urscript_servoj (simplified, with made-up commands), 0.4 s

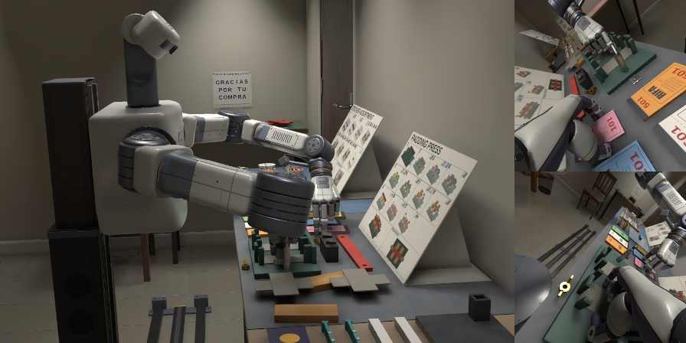R joints 84 48 -101 131 85 -44 -10, 337 -46 813, -4 0 -100, -2 100 0, 32, tips 15 14 109, 16 80 110, 6 43 68, -10 40 61, -22 40 54. L joints 80 59 -90 103 114 -59 -59, 479 192 815, 0 0 -100, 5 100 0, 46, tips 15 -16 124, 24 -77 125, 6 -77 125, -10 -40 64, -21 -39 58. Torso joints 591. Base. Camera 212 -1449 1328, 6 98 -21, 100 -7 -3
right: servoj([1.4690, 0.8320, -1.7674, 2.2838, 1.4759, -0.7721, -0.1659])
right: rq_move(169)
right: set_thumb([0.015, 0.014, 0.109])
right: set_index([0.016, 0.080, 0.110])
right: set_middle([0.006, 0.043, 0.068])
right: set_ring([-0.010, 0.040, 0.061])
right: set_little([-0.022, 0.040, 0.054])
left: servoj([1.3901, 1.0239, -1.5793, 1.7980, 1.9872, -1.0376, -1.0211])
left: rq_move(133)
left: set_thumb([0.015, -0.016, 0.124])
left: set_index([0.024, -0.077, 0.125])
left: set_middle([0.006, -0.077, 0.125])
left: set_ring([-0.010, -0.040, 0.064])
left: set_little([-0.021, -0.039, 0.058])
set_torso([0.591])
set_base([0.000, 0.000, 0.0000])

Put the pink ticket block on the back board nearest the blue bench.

right: servoj([1.5015, 0.8395, -1.7412, 2.2994, 1.5220, -0.7987, -0.1620])
right: rq_move(161)
right: set_thumb([0.015, 0.012, 0.110])
right: set_index([0.015, 0.081, 0.111])
right: set_little([-0.021, 0.040, 0.054])
left: servoj([1.4036, 1.0287, -1.5709, 1.8066, 1.9925, -1.0520, -1.0090])
left: rq_move(175)
left: set_thumb([0.016, -0.032, 0.122])
left: set_index([0.023, -0.068, 0.124])
left: set_middle([0.006, -0.068, 0.123])
left: set_ring([-0.010, -0.040, 0.060])
left: set_little([-0.021, -0.039, 0.054])
set_base([0.000, 0.000, -0.0004])
